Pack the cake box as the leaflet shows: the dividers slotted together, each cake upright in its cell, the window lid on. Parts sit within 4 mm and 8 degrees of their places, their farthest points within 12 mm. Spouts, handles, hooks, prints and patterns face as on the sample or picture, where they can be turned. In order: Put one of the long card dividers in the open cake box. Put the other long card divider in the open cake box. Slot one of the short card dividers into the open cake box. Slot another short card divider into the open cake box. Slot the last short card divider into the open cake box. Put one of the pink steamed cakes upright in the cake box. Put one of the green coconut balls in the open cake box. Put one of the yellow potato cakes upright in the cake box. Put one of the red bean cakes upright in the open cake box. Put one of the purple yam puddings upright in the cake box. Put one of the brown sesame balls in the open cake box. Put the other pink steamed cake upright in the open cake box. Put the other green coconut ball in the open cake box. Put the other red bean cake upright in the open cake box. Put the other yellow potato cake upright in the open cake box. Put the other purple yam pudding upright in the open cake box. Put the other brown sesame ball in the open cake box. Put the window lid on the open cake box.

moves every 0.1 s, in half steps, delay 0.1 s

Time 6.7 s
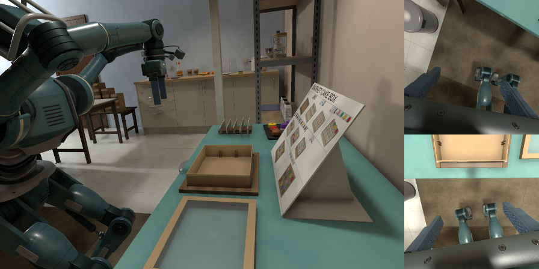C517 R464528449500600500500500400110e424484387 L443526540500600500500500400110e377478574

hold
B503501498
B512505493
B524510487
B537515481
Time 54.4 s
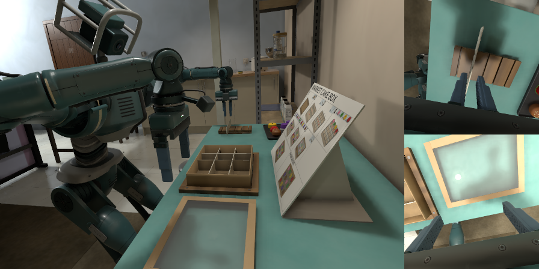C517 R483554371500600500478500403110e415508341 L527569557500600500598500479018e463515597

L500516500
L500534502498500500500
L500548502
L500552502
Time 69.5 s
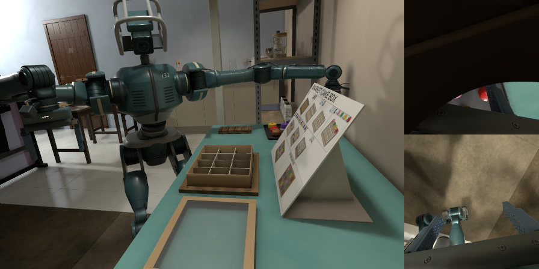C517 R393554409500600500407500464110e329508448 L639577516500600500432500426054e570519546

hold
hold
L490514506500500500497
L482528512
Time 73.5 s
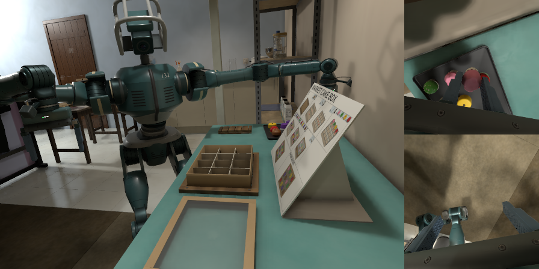C517 R393554409500600500407500464110e329508448 L633568515500600500428500431034e569518555

L429466453500538502500
L427468453500538502500
L427470453500538502500
L427474451500540502500
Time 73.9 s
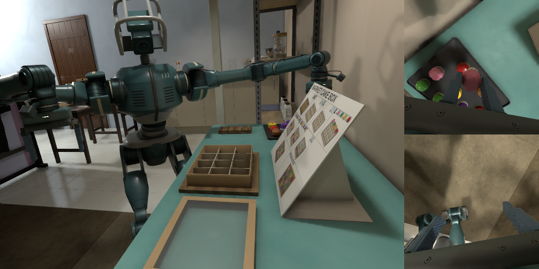C517 R393554409500600500407500464110e329508448 L618560506501600500412501453034e568518560

L425476451500540502500
Re502500500 L423480453500538502500e500490498
L423486453500538502500e500488494
L423488453498540502500
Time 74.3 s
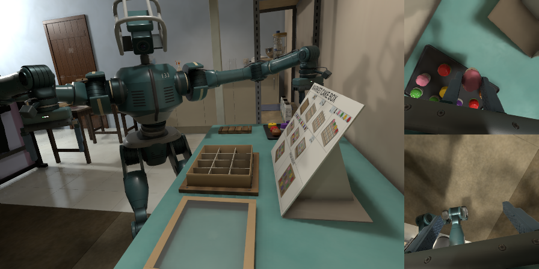C517 R393554409500600500407500464110e329508448 L602555496500600501402500481034e567517560

L423494455500538502500
L419498455500538502500
L419500453500538500500
L421502455500538500500
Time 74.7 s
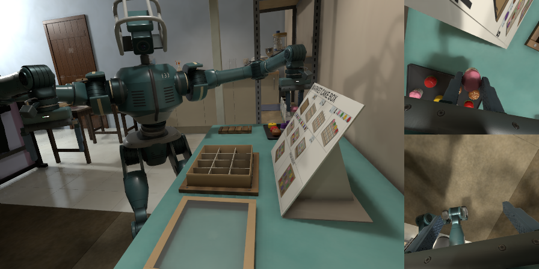C517 R393554409500600500407500464110e329508448 L585553486500600500400500509034e568516557

L421508455500540502500
L421514455500540502500e502482466
L422518457498538502500
L422522457498538502500
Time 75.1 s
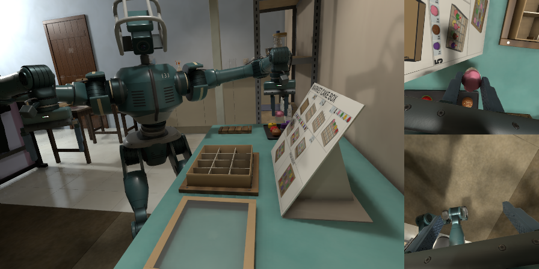C517 R393554409500600500407500464110e329508448 L568555477500600501407500538034e569513550

L424530459500538502500
L426532459500538500500
L424534459500538500500
L426536459500538500500
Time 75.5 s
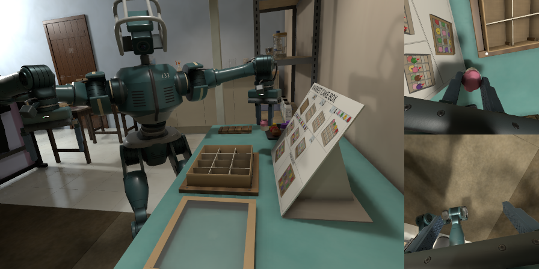C517 R393554409500600500407500464110e329508448 L552561468500600500422500562034e569511540

L428538461498538502500e491492438
L438534467498534502500
L452526473498526500500
L474516486500514500500
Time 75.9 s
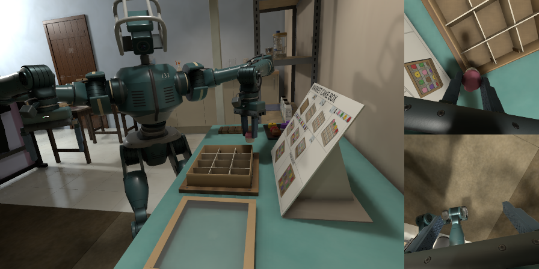C517 R393554409500600500407500464110e329508448 L537568459500600500441500581034e567510528

hold
hold
hold
hold
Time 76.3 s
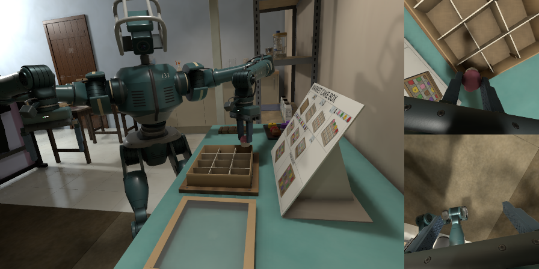C517 R393554409500600500407500463110e329508448 L534570458500600500447500585034e567510525

L494512502
L490526504
L492544504
L496554502
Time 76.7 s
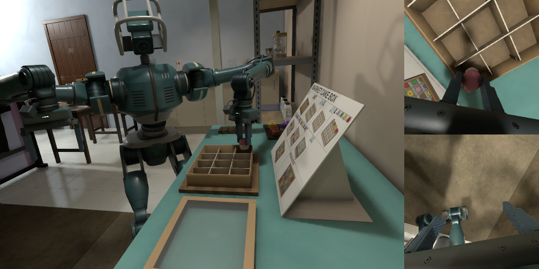C517 R393554409500600500407500464110e329508448 L533574458500600500446500584034e567511524

L498552500
L500538500500500500510
L500520500
hold
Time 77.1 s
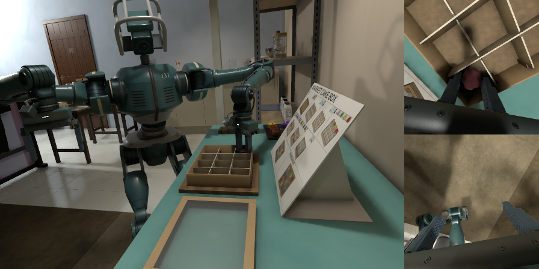C517 R393554409500600500407500464110e329508448 L533584458500600500446500584041e567515523

hold
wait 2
L502486500
L502472500
L500454500e500476508
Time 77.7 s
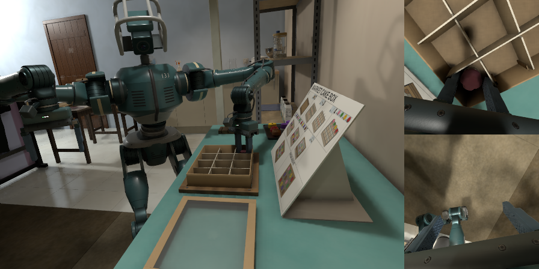C517 R393554409500600500407500464110e329508448 L533583458500600500446500584044e567515523

L504444504500500500511
L532448526
L563462553
L583480569
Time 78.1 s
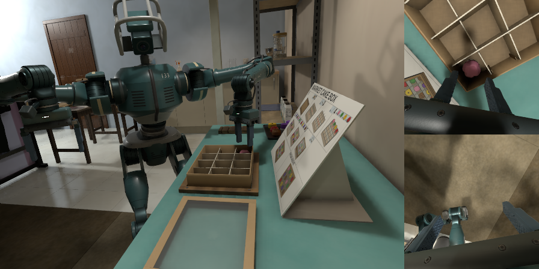C517 R393554409500600500407500464110e329508448 L535573460500600500446500584054e568511528

L585494571
L587500571
L587502571
L587502573
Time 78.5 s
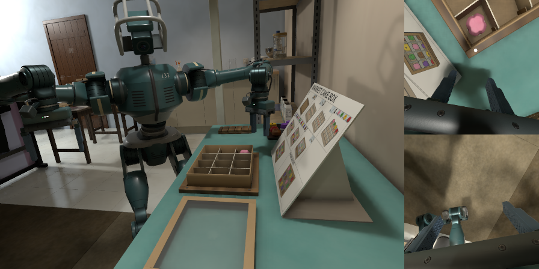C517 R393554409500600500407500464110e329508448 L553570475500600500446500584055e569516549

L585502571
L587500571
L589502571500500498500
L587502573
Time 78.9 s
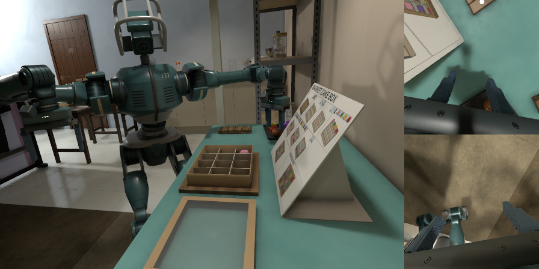C517 R393554409500600500407500464110e329508448 L571570490499600500446500584055e566521565

L587502573
L587500573e484516534
L587500571502500498500e486516524
L587500571e490512520
